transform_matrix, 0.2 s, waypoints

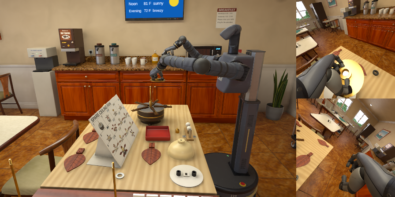R 521 -369 1174, 17 0 -98, 98 0 17, 16, tips 18 25 107, 17 69 108, 7 44 74, -10 40 66, -22 39 60. L 599 30 1071, -19 -38 -90, -90 43 0, 23, tips 16 -21 107, 17 -72 108, 7 -45 62, -10 -43 56, -22 -42 51. Base. Camera 568 1567 1437, 7 -95 -32, -100 -7 -1
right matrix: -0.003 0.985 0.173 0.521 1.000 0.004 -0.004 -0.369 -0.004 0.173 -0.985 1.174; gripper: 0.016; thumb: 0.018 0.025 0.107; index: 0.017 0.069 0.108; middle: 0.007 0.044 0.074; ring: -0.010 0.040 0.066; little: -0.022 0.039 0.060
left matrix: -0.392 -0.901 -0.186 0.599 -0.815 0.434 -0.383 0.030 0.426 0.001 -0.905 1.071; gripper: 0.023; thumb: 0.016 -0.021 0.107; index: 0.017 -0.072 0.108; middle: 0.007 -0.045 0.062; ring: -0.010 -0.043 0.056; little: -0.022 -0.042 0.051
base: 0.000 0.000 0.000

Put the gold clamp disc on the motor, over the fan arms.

right matrix: -0.003 0.985 0.173 0.520 1.000 0.004 -0.003 -0.370 -0.004 0.173 -0.985 1.174; thumb: 0.018 0.024 0.106; index: 0.018 0.069 0.108; middle: 0.007 0.044 0.073; little: -0.021 0.039 0.060
left matrix: -0.367 -0.915 -0.167 0.637 -0.830 0.403 -0.385 0.067 0.419 -0.003 -0.908 1.062; gripper: 0.007; thumb: 0.017 -0.035 0.102; index: 0.019 -0.058 0.102; middle: 0.007 -0.045 0.063
